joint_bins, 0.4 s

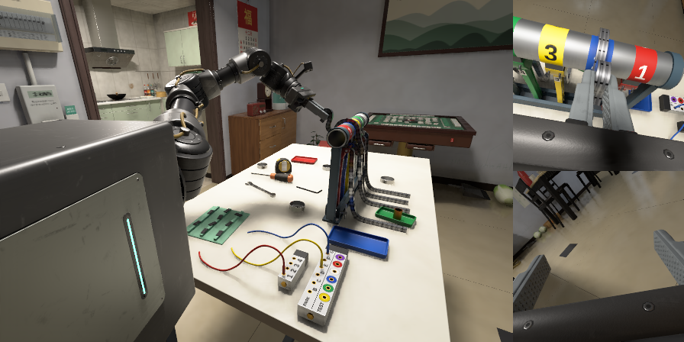R joints 12 7 42 31 -74 6 158, 520 -266 463, 85 52 -7, 46 -80 -38, 110. L joints 67 122 -49 87 -58 46 -110, 300 716 1055, 81 -23 -54, -27 -96 0, 10. Torso joints 550. Base. Camera 311 -89 1166, -26 90 -35, 96 27 -2

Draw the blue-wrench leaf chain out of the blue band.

128 128 128 128 128 128 128 255 50 128 204 102 129 143 151 1 128 128 128 128
